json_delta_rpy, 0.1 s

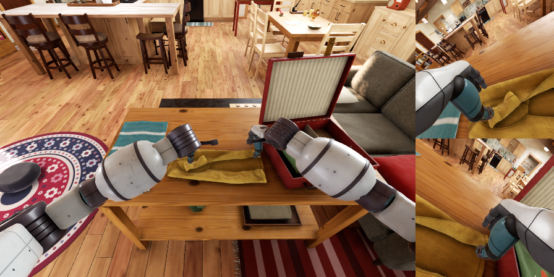R 744 -216 838, 7 0 -100, 100 2 7, 56, tips 21 20 153, 30 96 154, 6 96 154. L 702 85 853, 7 2 -100, -96 -26 -8, 56, tips 22 -20 153, 29 -96 155, 6 -96 154. Base. Head 0 45. Camera 195 0 1449, 71 0 -71, 0 -100 0

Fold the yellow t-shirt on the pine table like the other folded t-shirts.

{"right": {"position": {"x": 0.9, "y": 0.3, "z": 1.1}, "rotation": {"roll": 0.0, "pitch": 1.6, "yaw": 0.3}}, "left": {"position": {"x": 1.0, "y": -0.2, "z": 1.0}, "rotation": {"roll": -0.4, "pitch": 1.4, "yaw": 0.0}}}
